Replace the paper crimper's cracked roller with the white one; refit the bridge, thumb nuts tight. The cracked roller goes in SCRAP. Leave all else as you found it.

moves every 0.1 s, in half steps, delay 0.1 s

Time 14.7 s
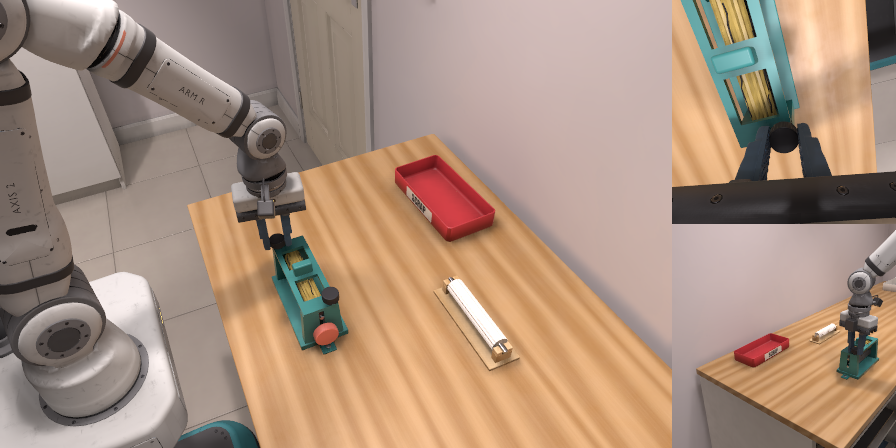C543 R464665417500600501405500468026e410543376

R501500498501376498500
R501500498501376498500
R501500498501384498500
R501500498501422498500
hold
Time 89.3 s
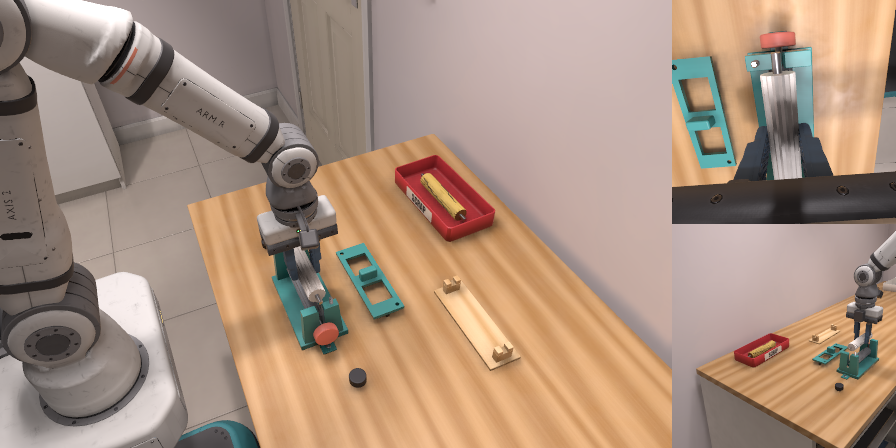C543 R477665399500600501407500462027e414543372

hold
R500504500
R500508500
R500516500
R502522501
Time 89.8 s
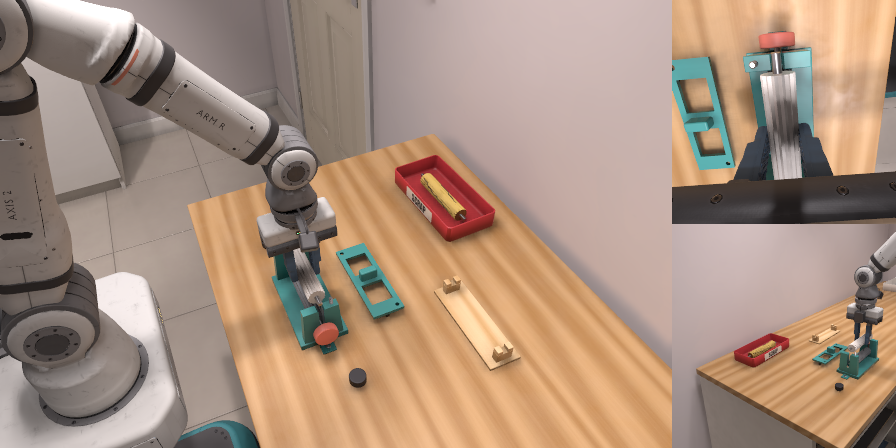C543 R477666399500600501407500462027e414543372

R500528500
R500532500
R500530500
R500526500
R500516500
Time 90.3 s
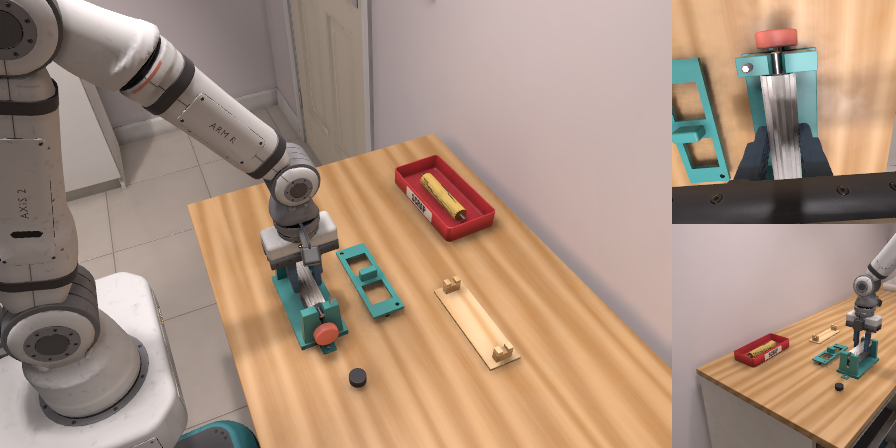C543 R477673399500600501407500462027e420544375

hold
hold
R500504500500500500510
R500504500500500500508
hold
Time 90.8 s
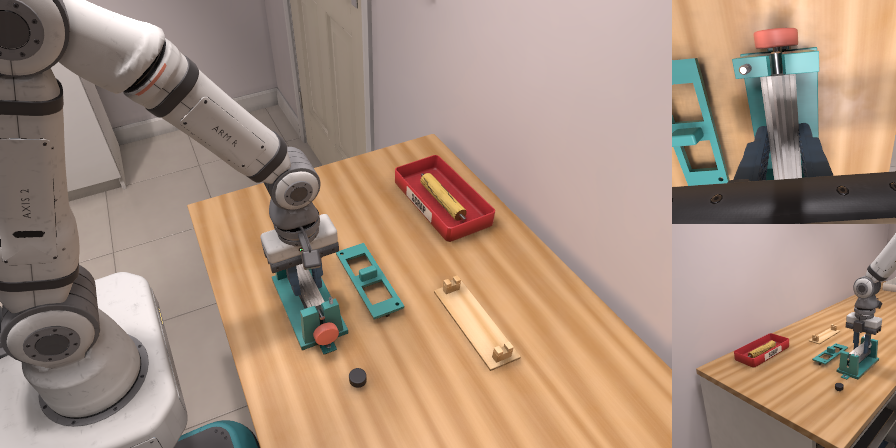C543 R477674399500600501407501462031e421545375

hold
R498496499500500500508
R500480500
R502460501500502500500
R507430503500512500500
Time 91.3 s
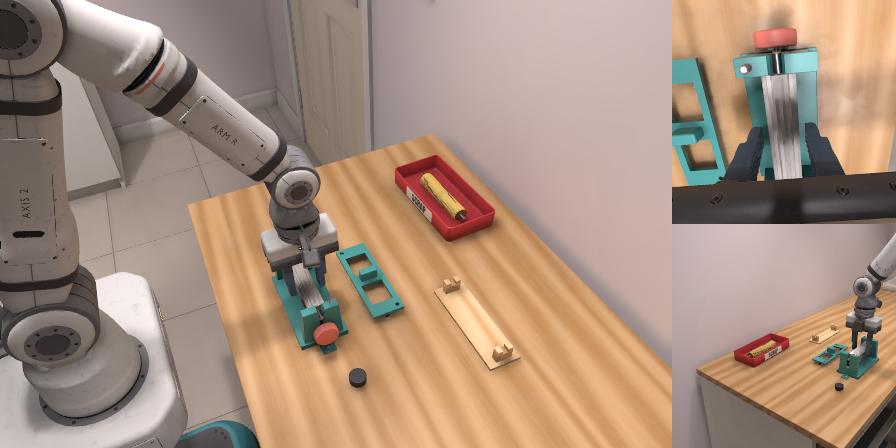C543 R477673399500600501407500462044e421545375

R515414506500528500486
R536432518500560500500
R552468525500590500500
R565496530499608502500
R565502530499612502500
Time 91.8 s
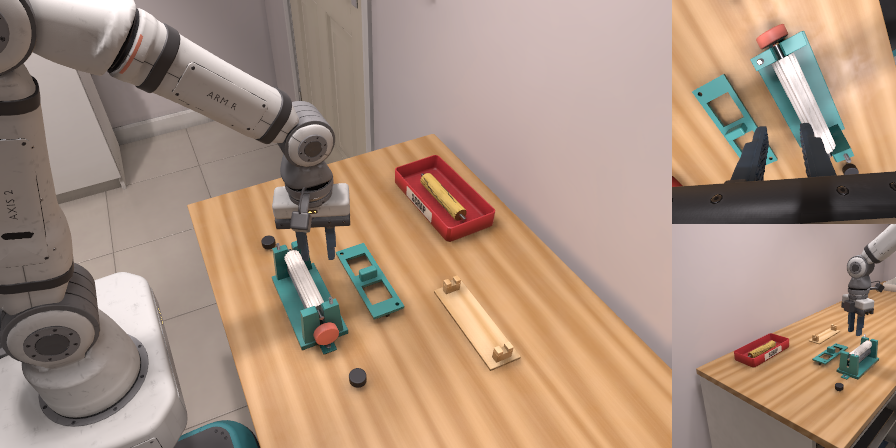C543 R485659403501600501400500509030e415543373

R563504531500612500500
R563512531500610500500
R557536529500602500500
R549560523500586500500
R530564515501554498500
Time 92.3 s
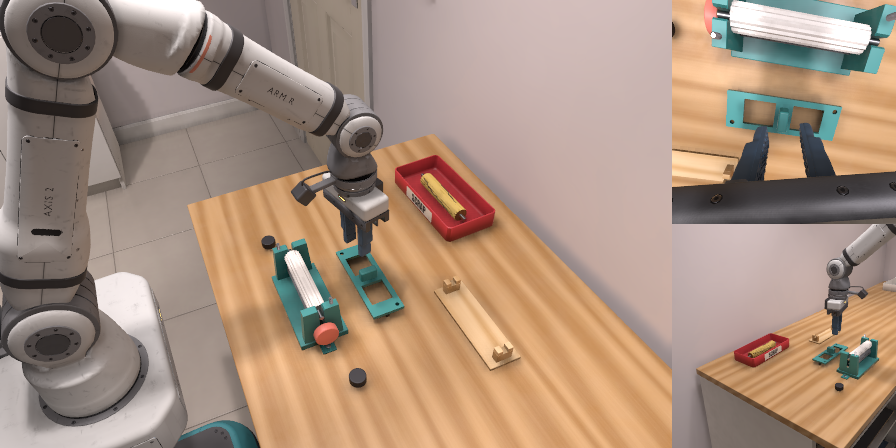C543 R500663410500600500447500585030e430548379

R513550506501524498500
R500526500
R498510499
hold
hold
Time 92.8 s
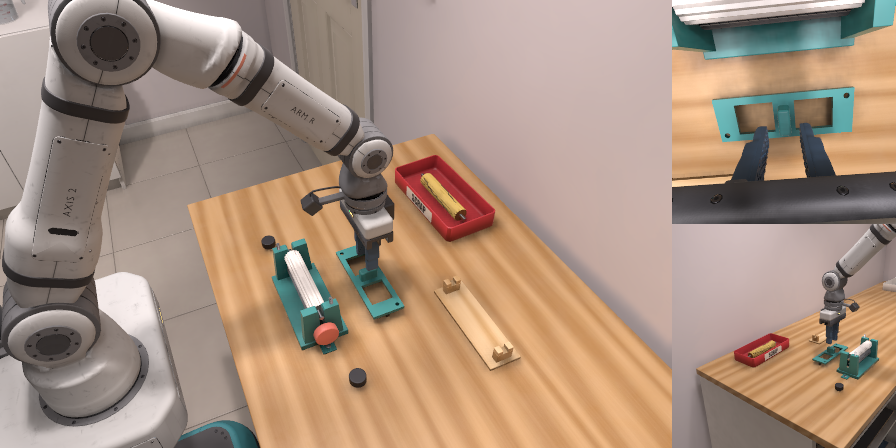C543 R503672412500600500463500593030e438553383

R500510500
R502524501
R502538501
R502542501
R500540500
R500530500
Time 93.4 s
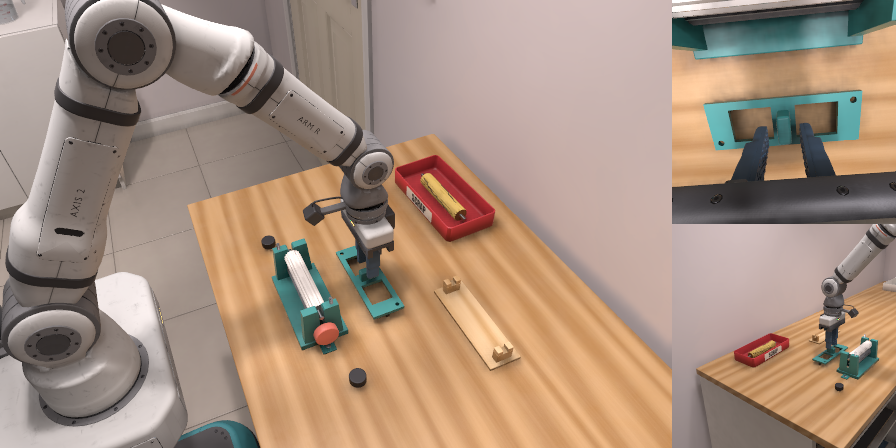C543 R503679412500600500462500593030e442555385

R500516500
hold
R500500500
R500500500500500500470
hold
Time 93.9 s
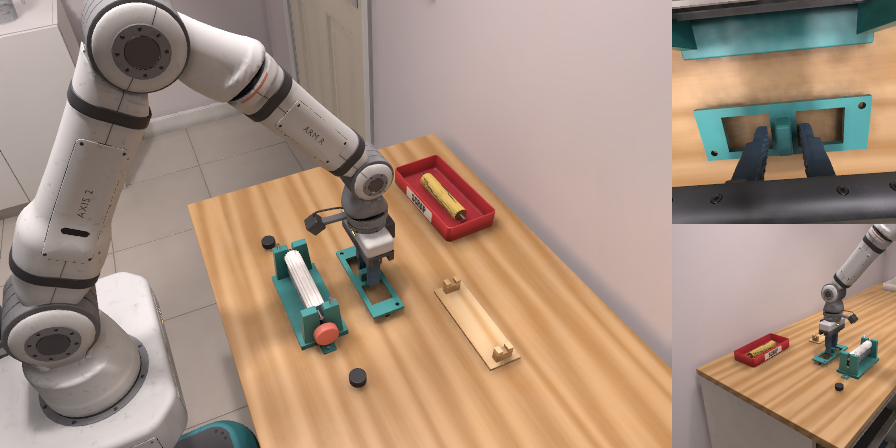C543 R503683412500600500462500593030e444557386

hold
hold
hold
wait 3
R500484500
R500464500
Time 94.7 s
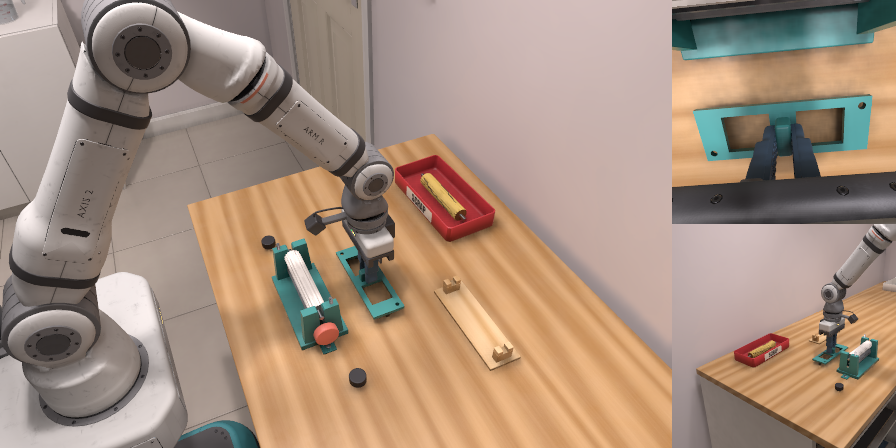C543 R503683412500600500462500593013e444557386

R500430500
R496404498
R482388492
R460392483
R426426470
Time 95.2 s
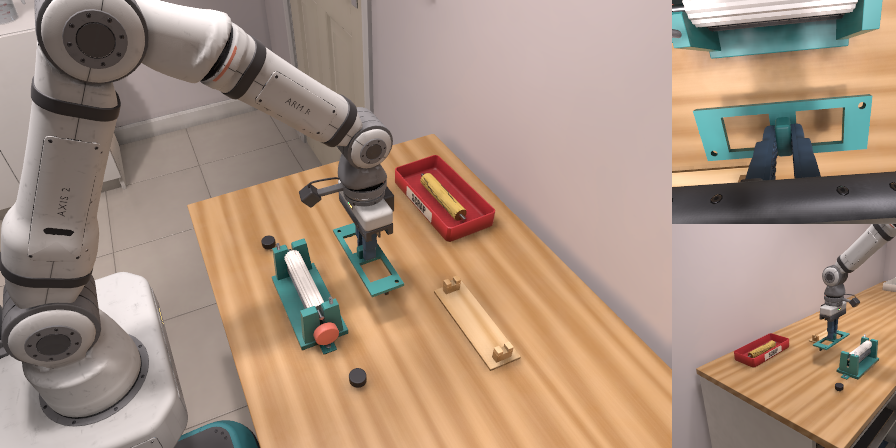C543 R502665412501600500462500593013e434550381

R397466460
R388496456
R400508459
R438524473
R474532489
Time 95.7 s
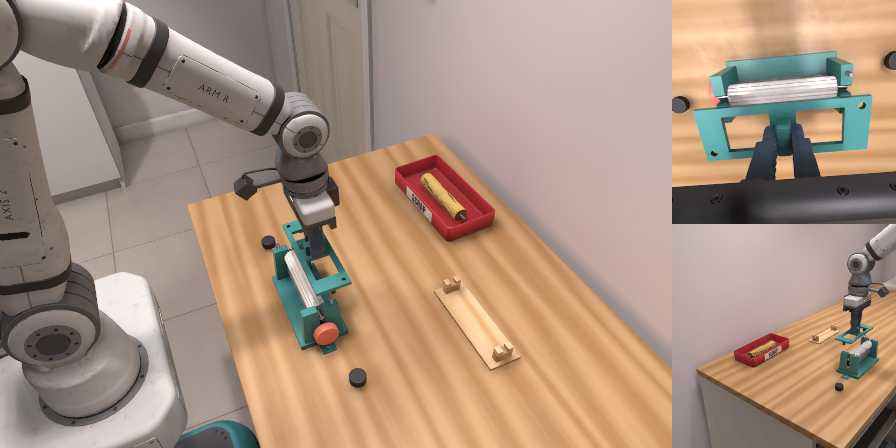C543 R480656402501600501462500593013e411542371

R496524498
hold
hold
hold
hold
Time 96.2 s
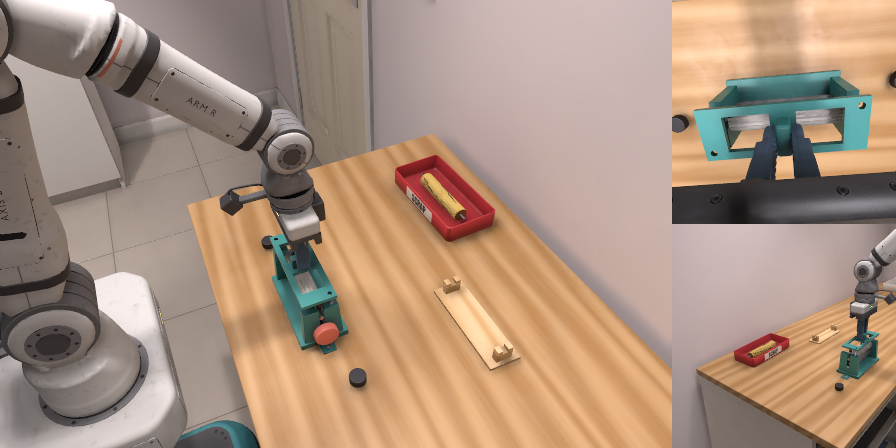C543 R476660401500600500462500593013e411542371

hold
R499502502
R501508503
R501514503
R502518501
R500522500
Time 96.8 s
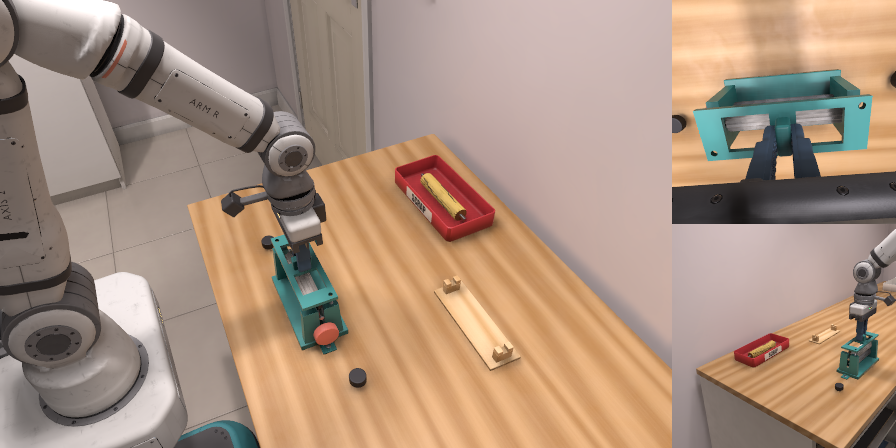C543 R476662401500600500462500593013e412542372

R500520500
R500514500
hold
hold
R500502500500500500510
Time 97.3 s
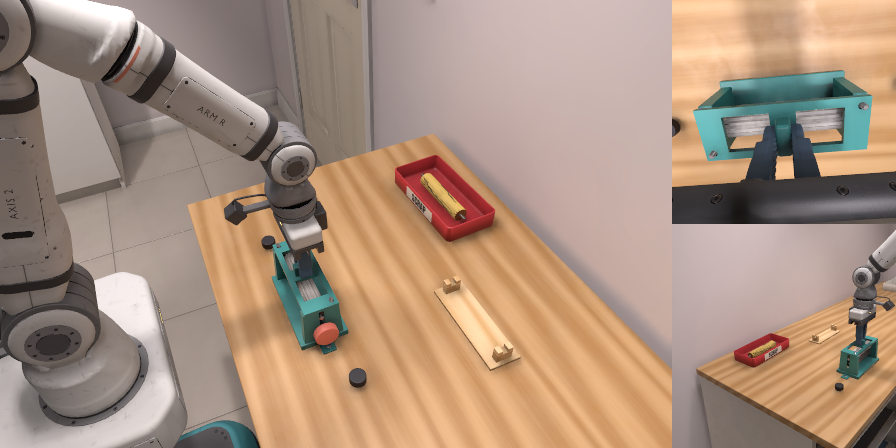C543 R476666401500600500462500593013e415543373

R500502500500500500508
hold
hold
R498498499500500500520
R498486499
R501468498500498500500
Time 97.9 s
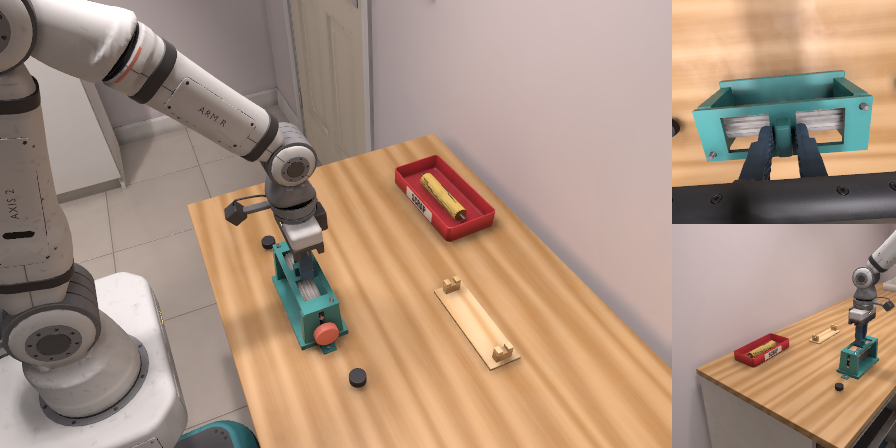C543 R476666401500600500462500593021e415543373

R507446488500488500500
R515434470500472500500
R533452438500442500500
R547482411500416500500
R556502396500402500500
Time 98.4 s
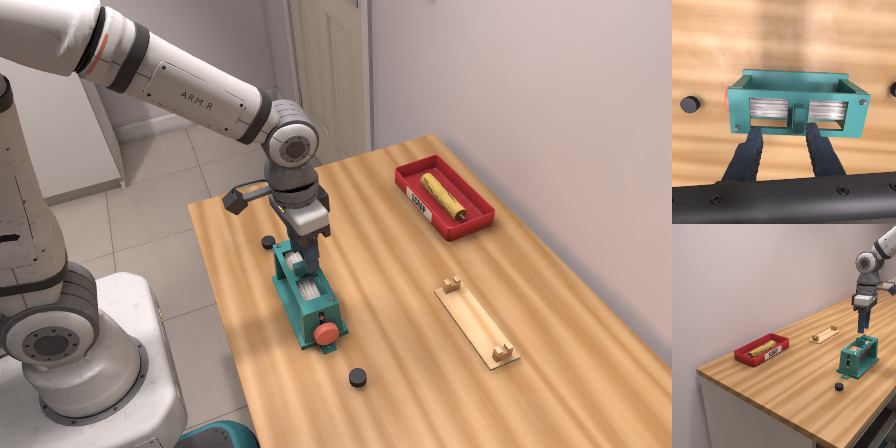C543 R479654395501600501445500583041e408542369

R557506394500400500500
R552512400498398499500
R547524411498398499500
R538542427499400497500
R530560445499400497500
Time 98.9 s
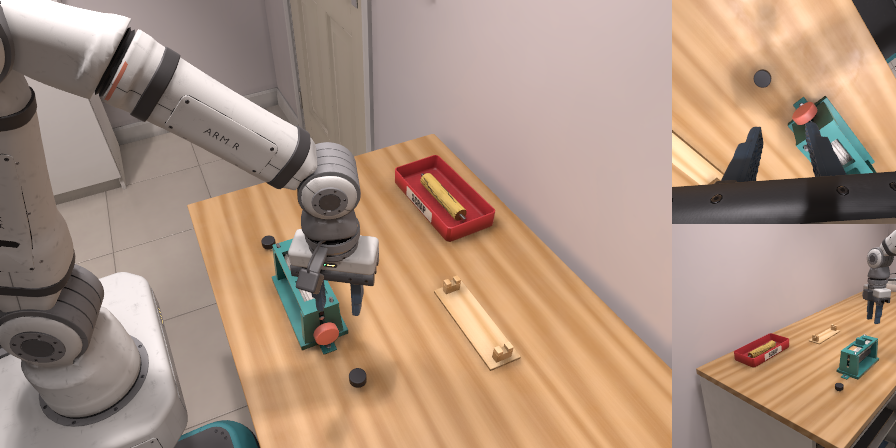C543 R493656371500600501401500512041e417543365

R519578467499404497500
R509586484498412499500
R502572494498434499500
R501548498500456500500
R500522500501478498500
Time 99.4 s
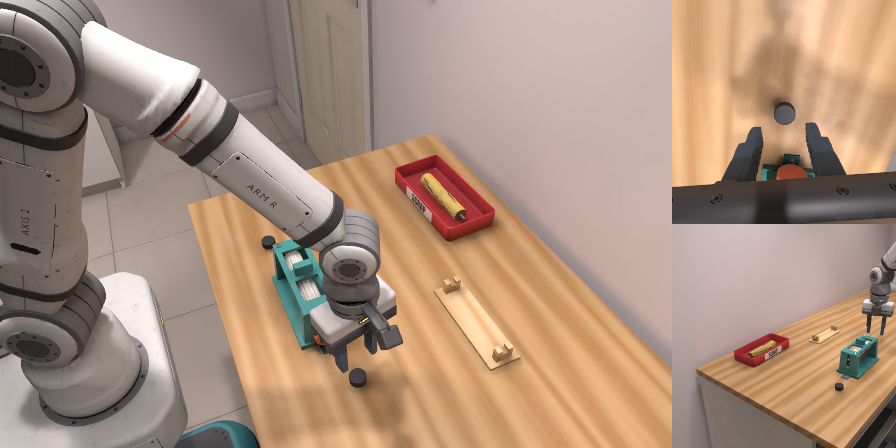C543 R497674362500600500420500440041e433548363

hold
hold
hold
R500500500
R500506500
R500518500
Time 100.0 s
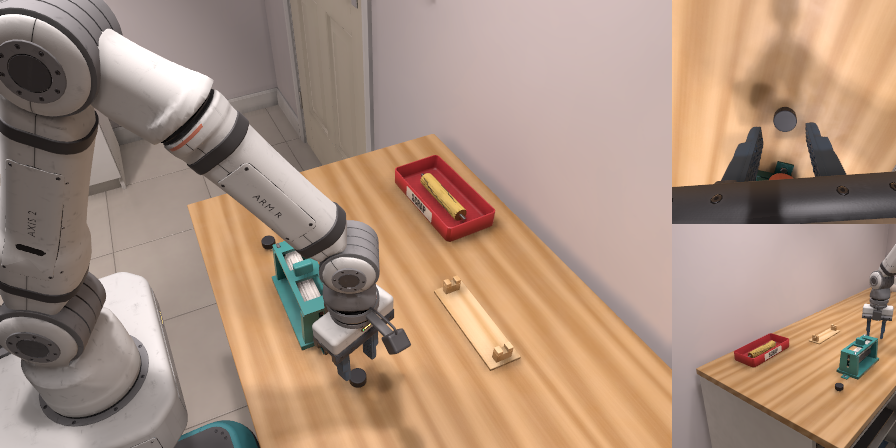C543 R497677362501600501426501433041e435549363

R499530497
R499540497
R498540499
R500536500
R500524500
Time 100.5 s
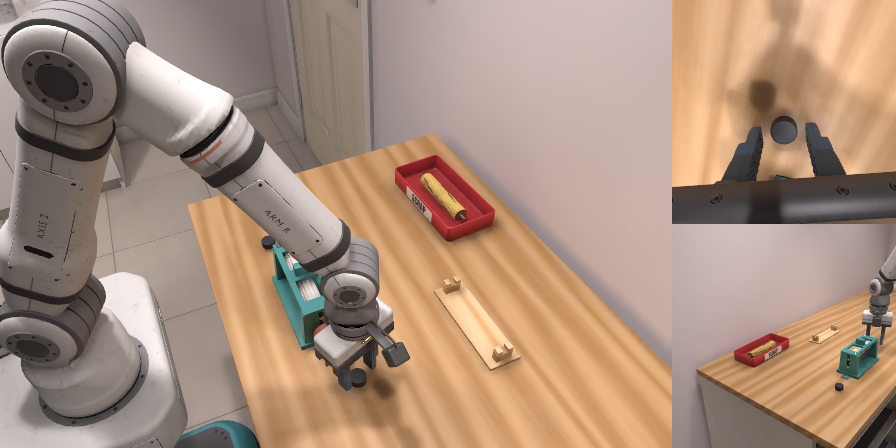C543 R497685362500600501426501433041e440552363

hold
hold
hold
R502500501500500500460
hold
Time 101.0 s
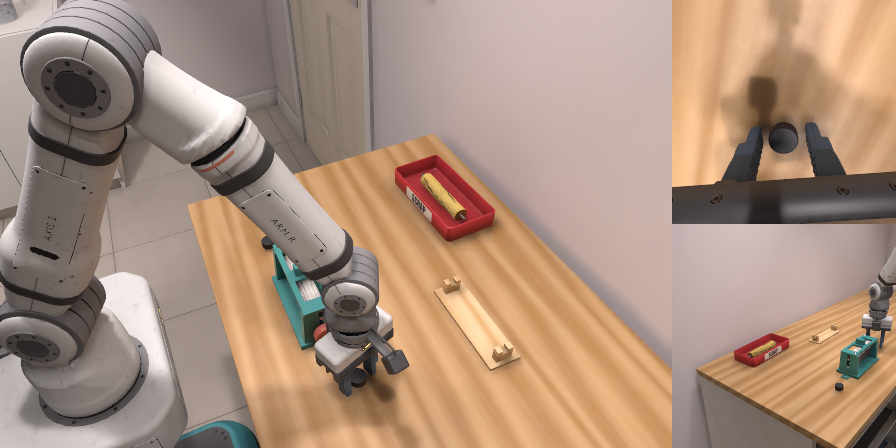C543 R497688362500600501426501433041e443553363

hold
hold
hold
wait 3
R500486500500496500500
R500468500500492500500
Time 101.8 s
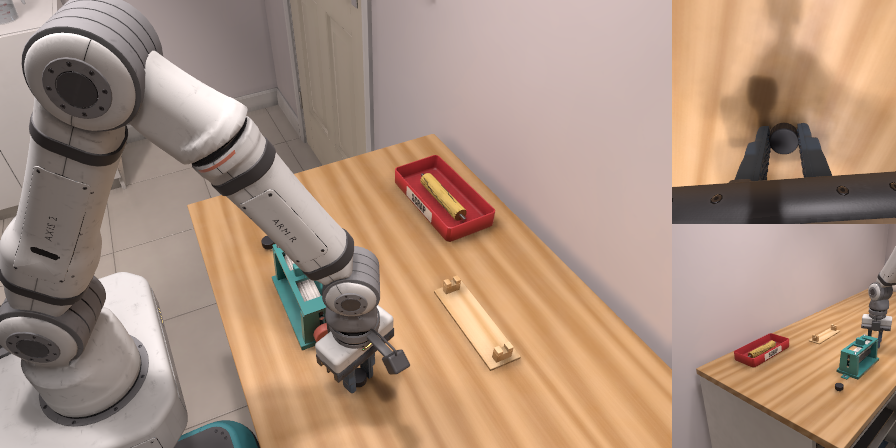C543 R497688362500600501426501433026e443553363

R500436500500482500500
R497412501500474500500
R493394510500464500500
R489392526500458500500
R478412556499454502500
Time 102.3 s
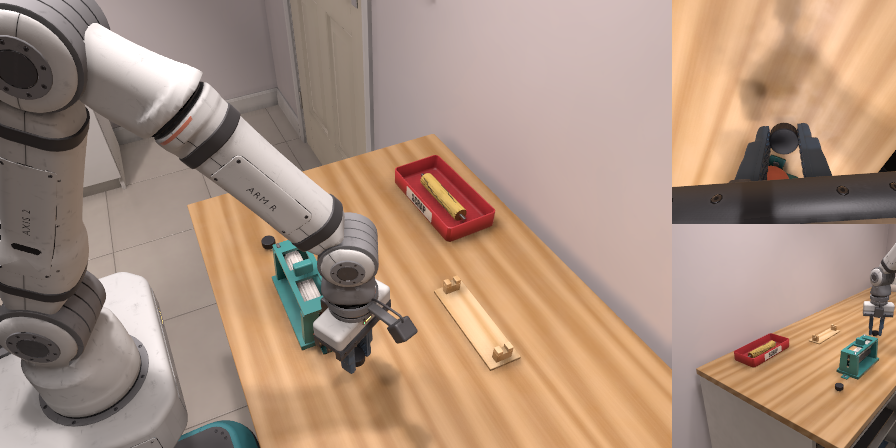C543 R497671363501600501439501421026e430547363

R466442583499456502500
R462476597500460500500
R465500592502464501500
R476520560502474501500
R490528528502484501500
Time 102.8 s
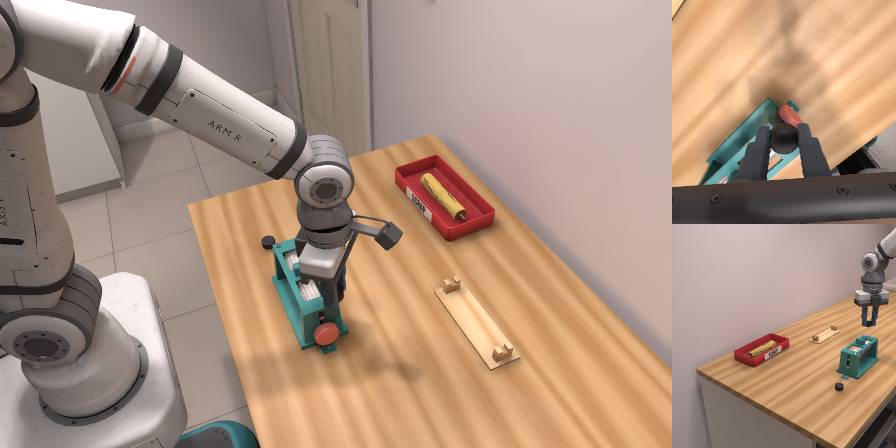C543 R489658382501600500471500404026e416543368

R497522507
R499508502500498500500
R500500500
hold
hold
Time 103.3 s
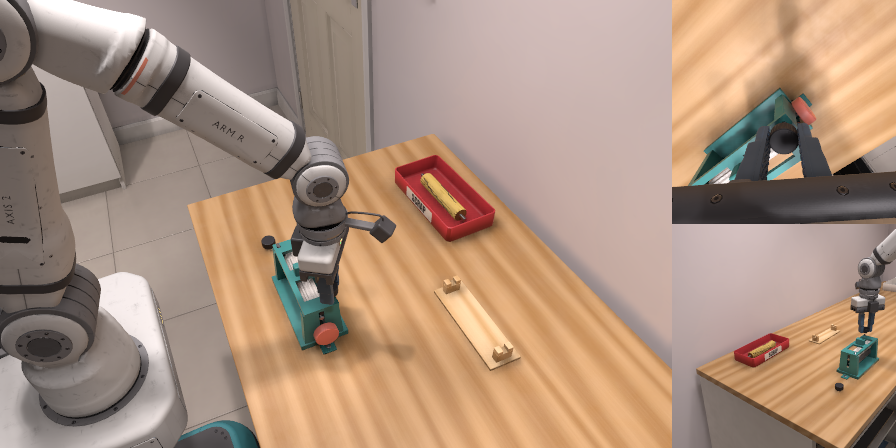C543 R488662385500600500479500402026e418544369

R501504498
R501510498
R501516498
R500516500500508500500
R500510500500548500500
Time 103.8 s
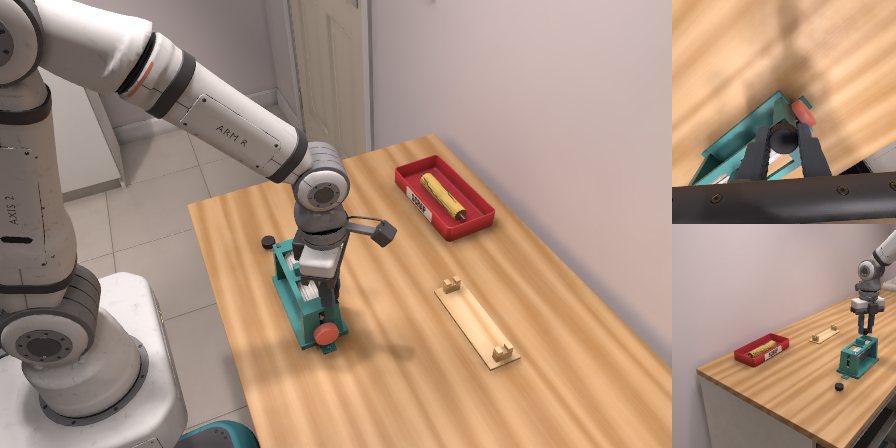C543 R488664385500600500478500402026e419544370

R500506500500592500500
R501504498500618500500
R501504498500624500500
R501504498500626500500
R501504498499626502500
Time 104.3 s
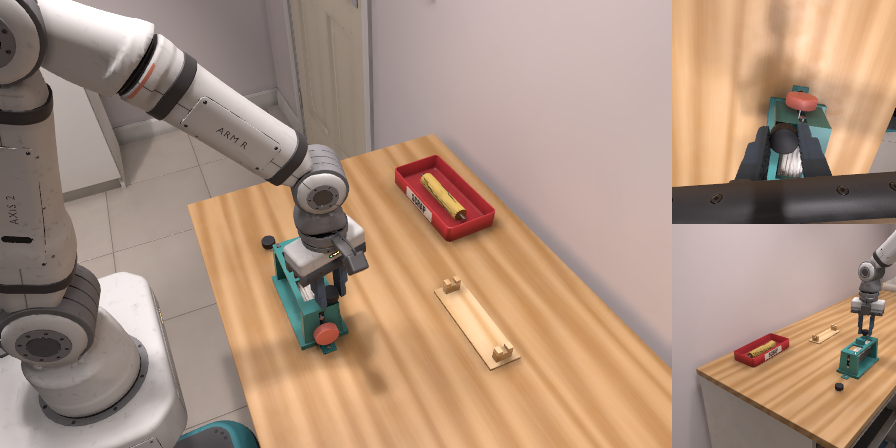C543 R488665385501600501413501450026e420544370

R501504498499626502500
R503504499500626500500
R503504499500626500500
R503504499500626500500
R503504499500626500500
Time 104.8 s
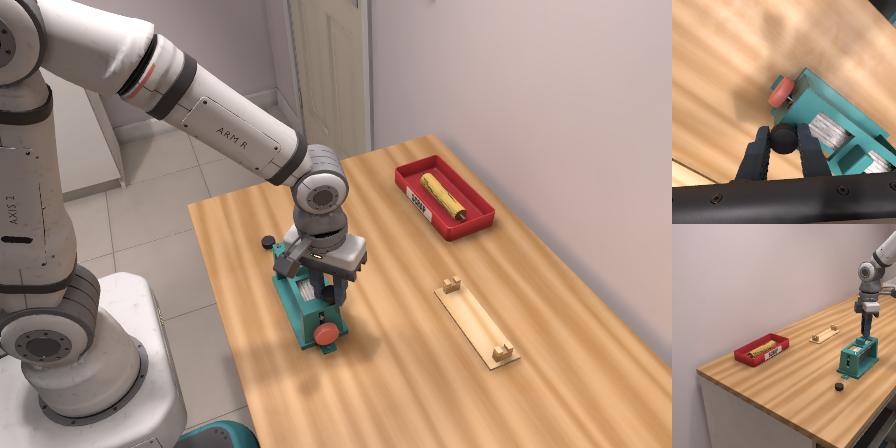C543 R488665385500600500415500553026e420544370

R503504499502626501500
R503504499502624501500
R503504499500624500500
R503504499500626500500
R503504499500626500500
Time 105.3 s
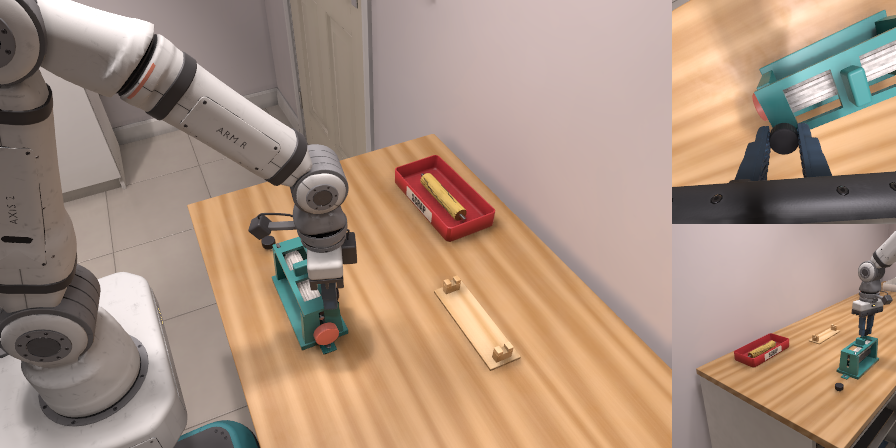C543 R488665385501600500506500600026e420544370

R503504499500626500500
R503504499502626501500
R503504499502626501500
R503504499500626500500
R503504499500626500500
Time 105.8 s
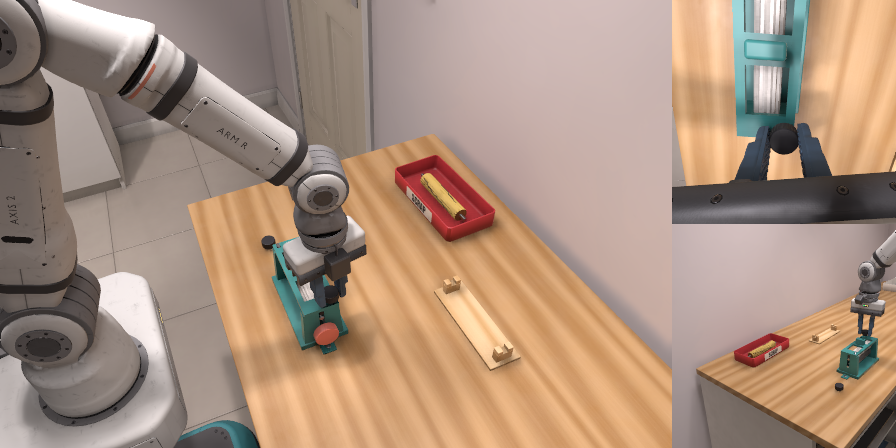C543 R488665385500600501591499542026e420544370

R503504499500626500500
R503504499499626502500
R501504498499618502500
R501504498500578500500
R501504498500534500500
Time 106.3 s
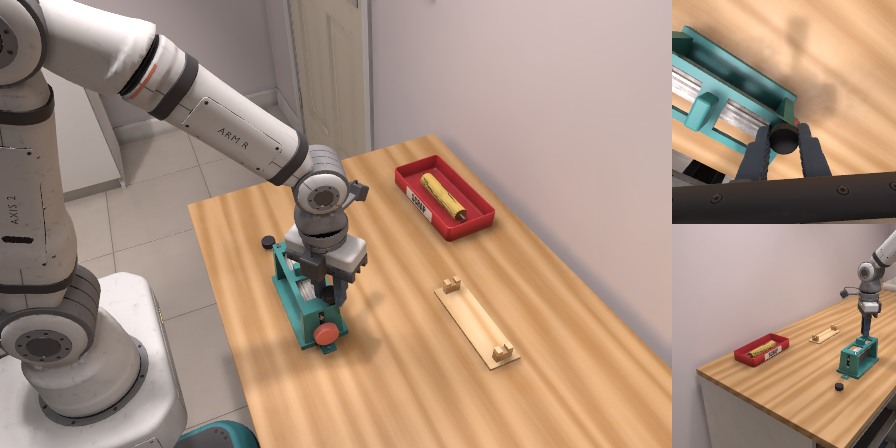C543 R488665385500600501582500443026e420544370

hold
hold
R501504498500500500510
R501504498500500500507
hold
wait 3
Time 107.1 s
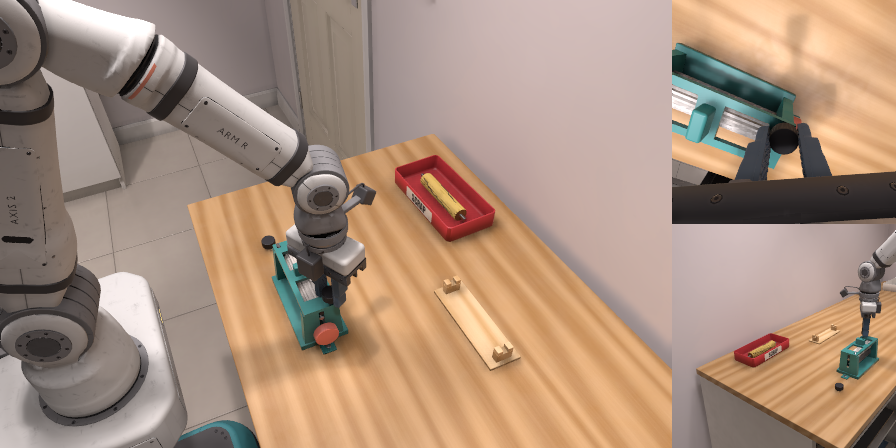C543 R488665385500600501578500438026e420544370

hold
hold
R500498500500492500500
R500498500500452500500
R500498500500408500500
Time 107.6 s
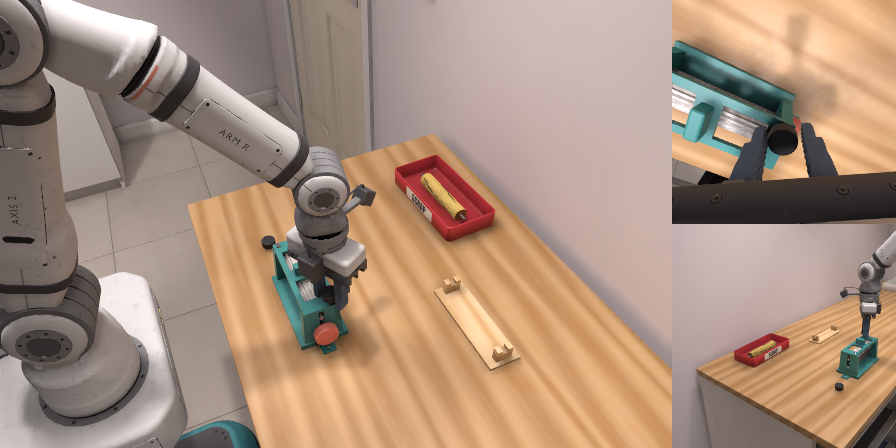C543 R488665385500600501581500441033e421544370

R500500500500382500500
R500500500500376500500
R500500500500376500500
R500498500501376498500
R500498500501376498500
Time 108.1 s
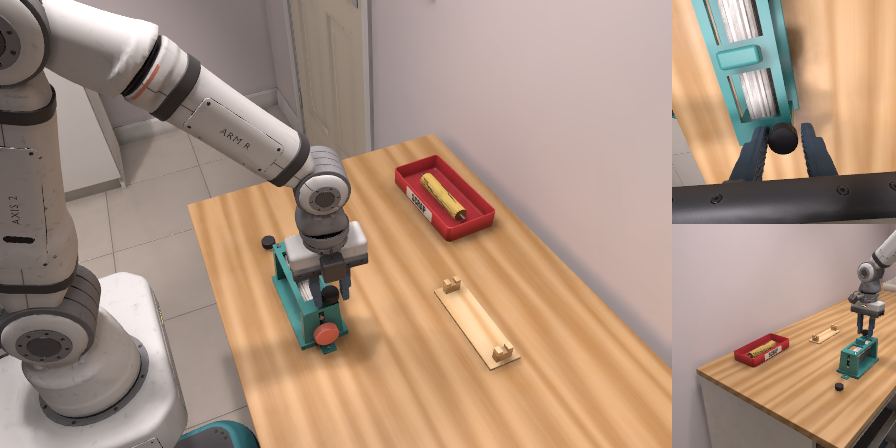C543 R488665385500600500593500538033e421544370

R500500500500376500500
R500500500500376500500
R500500500500374500500
R500500500500374500500
R500500500500376500500
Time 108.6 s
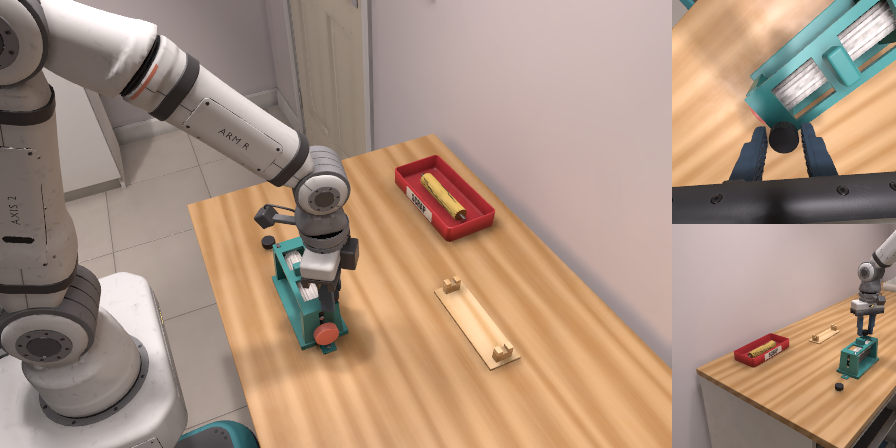C543 R488665385500600501510499599033e420544370

R500500500500376500500
R499498497501376498500
R498498499501376498500
R500500500500376500500
R500500500500376500500
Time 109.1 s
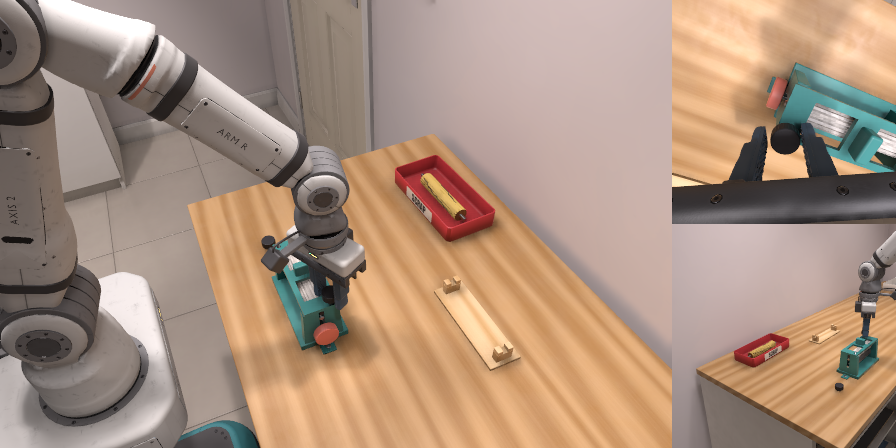C543 R488665385500600501418500557033e420544370

R500500500500376500500
R500498500501376498500
R500500500501374498500
R500500500500376500500
R500500500498376499500
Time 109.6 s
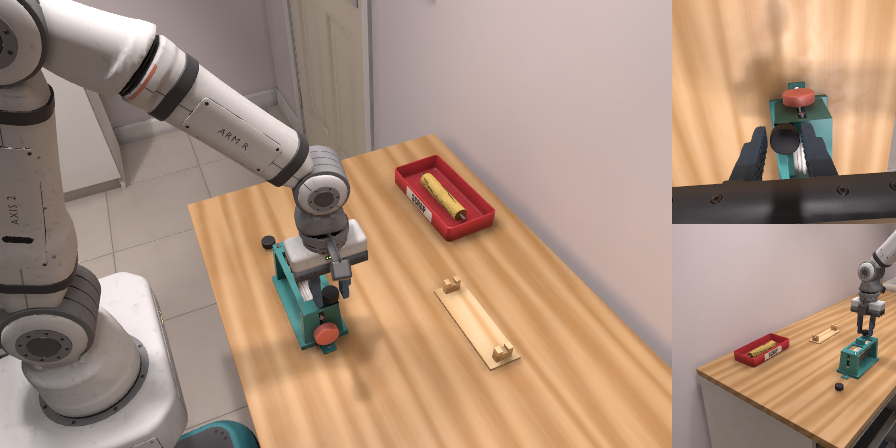C543 R488665385500600501411501454033e420544370

R500498500501376498500
R500498500501382498467
R500500500500424500500
R500500500500468500500
R500500500
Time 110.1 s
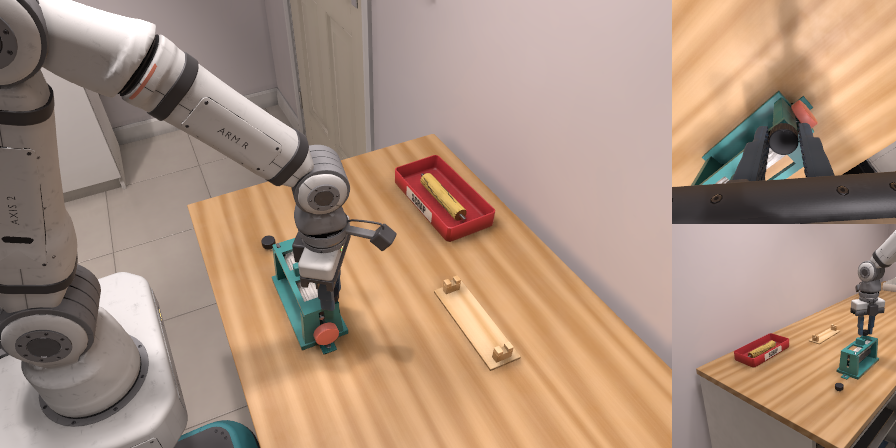C543 R488665385500600500478500402026e420544370

hold
hold
R500500500500508500500
R500500500500548500500
R500500500500592500500
R500500500500618500500
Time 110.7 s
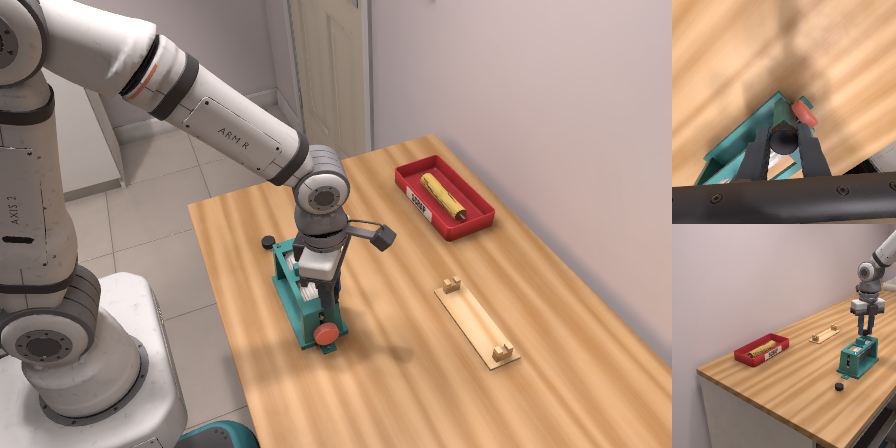C543 R488665385500600501468501405026e420544370

R500500500500624500500
R500500500500624500500
R500500500500624500500
R502500501500624500500
R502500501500626500500
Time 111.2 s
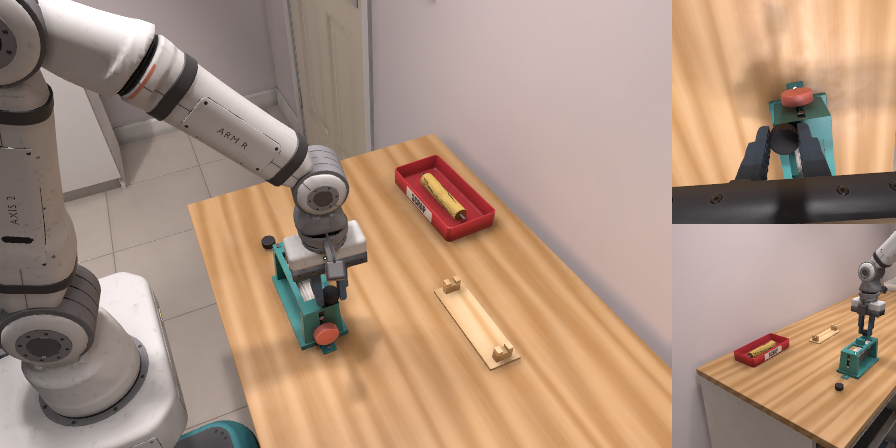C543 R488665385501600500402501481026e420544370

R502500501502626501500
R502500501502624501500
R502500501502624501500
R503500499501624503500
R504500500502626501500
